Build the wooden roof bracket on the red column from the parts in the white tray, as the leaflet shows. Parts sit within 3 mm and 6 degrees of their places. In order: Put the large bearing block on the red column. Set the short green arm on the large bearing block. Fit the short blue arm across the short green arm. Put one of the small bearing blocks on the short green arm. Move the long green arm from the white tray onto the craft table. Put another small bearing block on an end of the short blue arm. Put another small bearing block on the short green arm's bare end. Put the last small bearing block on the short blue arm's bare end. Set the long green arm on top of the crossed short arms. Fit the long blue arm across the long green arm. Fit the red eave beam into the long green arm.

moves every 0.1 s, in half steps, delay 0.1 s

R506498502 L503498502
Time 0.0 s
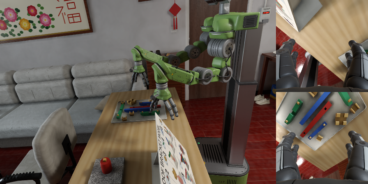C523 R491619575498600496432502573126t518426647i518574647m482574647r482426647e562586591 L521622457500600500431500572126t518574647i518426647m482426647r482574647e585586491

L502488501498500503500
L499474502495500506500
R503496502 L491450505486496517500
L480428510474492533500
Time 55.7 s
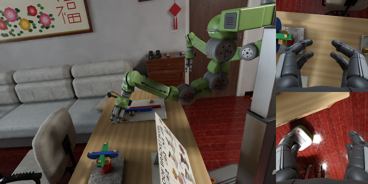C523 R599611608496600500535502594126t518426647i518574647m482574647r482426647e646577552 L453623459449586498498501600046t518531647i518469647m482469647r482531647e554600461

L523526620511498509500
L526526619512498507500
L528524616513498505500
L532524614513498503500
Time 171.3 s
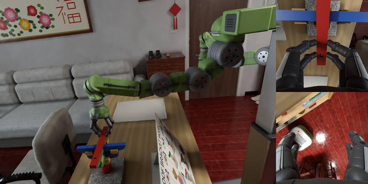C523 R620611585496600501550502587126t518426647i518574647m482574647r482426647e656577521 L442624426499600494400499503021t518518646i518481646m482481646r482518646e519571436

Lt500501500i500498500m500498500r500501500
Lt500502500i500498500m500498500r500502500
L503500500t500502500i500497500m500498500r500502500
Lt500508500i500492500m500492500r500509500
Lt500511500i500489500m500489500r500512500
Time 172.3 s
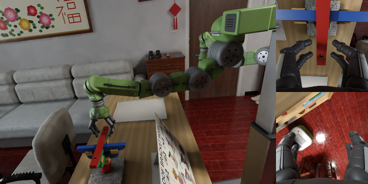C523 R620611585496600501550502587126t518426647i518574647m482574647r482426647e656577521 L442624426499600494400499503049t518532647i518467647m482467646r482532647e519571436

L502474497
L511452499497502508500
L526432503487506523500
L546432506478510534500
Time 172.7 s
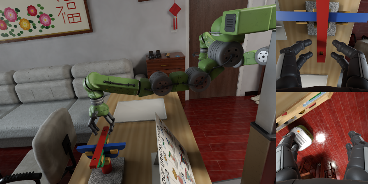C523 R620611585496600501550502587126t518426647i518574647m482574647r482426647e656577521 L442619426497600493400498504050t518533647i518467647m482467646r482533647e520570436

L564446509469514537500
L574462510463516534500
L585472511460520519500
L594476510456520501500
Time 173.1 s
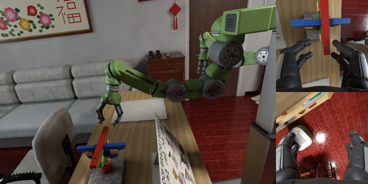C523 R620611585496600500550502587126t518426647i518574647m482574647r482426647e656577521 L455607428468591472406473518050t518533647i518467647m482467646r482533647e544589444

L585482508460520479500
L569486509469518465500
L549490505479514468500
L533494503488510480500
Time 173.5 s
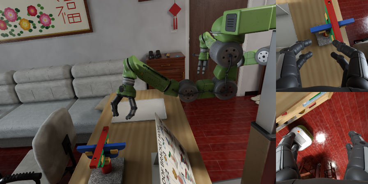C523 R620611585496600500550502587126t518426647i518574647m482574647r482426647e656577521 L469603429473585455407489535050t518533647i518467647m482467646r482533647e553587448

L520496500493506489500
hold
hold
hold
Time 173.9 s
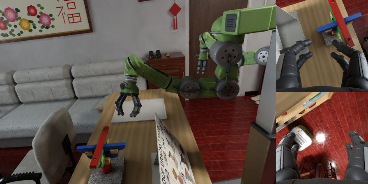C523 R620611585496600501550502587126t518426647i518574647m482574647r482426647e656577521 L474602430479585451409500540050t518533647i518467647m482467646r482533647e555585449

hold
hold
L502498497
hold
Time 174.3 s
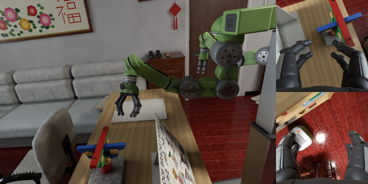C523 R620611585496600501550502587126t518426647i518574647m482574647r482426647e656577521 L474602430479585451408501540050t518533647i518467647m482467646r482533647e555585449

hold
hold
hold
hold
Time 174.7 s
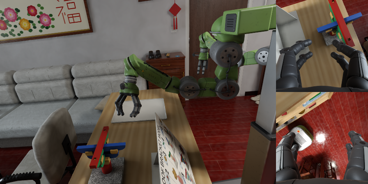C523 R620611585496600501550502587126t518426647i518574647m482574647r482426647e656577521 L474602430479585451408501540050t518533647i518467647m482467646r482533647e555585449

done
